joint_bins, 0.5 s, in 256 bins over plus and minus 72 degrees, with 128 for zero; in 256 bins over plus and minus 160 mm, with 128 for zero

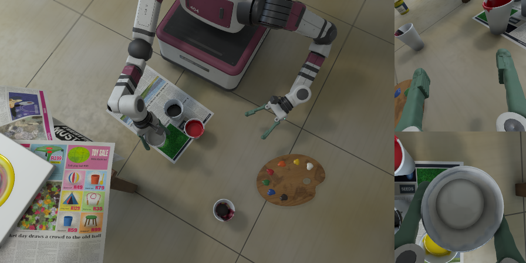R joints 53 -1 56 -155 90 -49, 556 29 156, 15 39 -91, 93 -37 0, 82. L joints -40 44 103 -42 28 -114, 309 340 126, 82 -44 -37, -50 -86 -9, 100. Torso joints 10. Camera 701 301 1245, -22 -13 -97, -49 87 -1

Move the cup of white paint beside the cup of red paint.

132 122 96 126 100 120 207 128 128 128 128 128 128 255 128
